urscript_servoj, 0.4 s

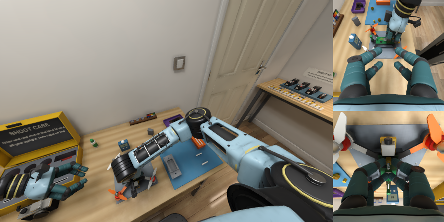R joints 72 12 -104 104 53 -80 10, 381 29 857, 26 0 -97, 1 100 0, 7, tips 19 -12 131, 19 12 131, -19 6 130, -19 -6 130. L joints 56 81 -73 113 131 -57 9, 394 193 989, -2 -79 -62, -100 2 0, 26, tips 19 21 131, 19 -21 131, -19 -21 131, -19 21 131. Torso joints 748. Base. Camera 129 -34 1456, 67 -32 -67, -42 -91 0
servoj([1.2597, 0.2166, -1.8199, 1.8197, 0.9192, -1.3903, 0.1792]) # right
rq_move(238) # right
set_thumb([0.019, -0.012, 0.131]) # right
set_index([0.019, 0.012, 0.131]) # right
set_middle([-0.019, 0.006, 0.130]) # right
set_ring([-0.019, -0.006, 0.130]) # right
servoj([0.9743, 1.4090, -1.2801, 1.9747, 2.2866, -0.9887, 0.1593]) # left
rq_move(197) # left
set_thumb([0.019, 0.021, 0.131]) # left
set_index([0.019, -0.021, 0.131]) # left
set_middle([-0.019, -0.021, 0.131]) # left
set_ring([-0.019, 0.021, 0.131]) # left
set_torso([0.748])
set_base([0.000, 0.000, 0.0000])

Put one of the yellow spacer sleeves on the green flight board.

servoj([1.2586, 0.2145, -1.8181, 1.8157, 0.9209, -1.3932, 0.1844]) # right
set_index([0.019, 0.014, 0.131]) # right
set_middle([-0.019, 0.007, 0.130]) # right
set_ring([-0.019, -0.008, 0.130]) # right
set_middle([-0.019, -0.022, 0.131]) # left
set_ring([-0.019, 0.022, 0.131]) # left
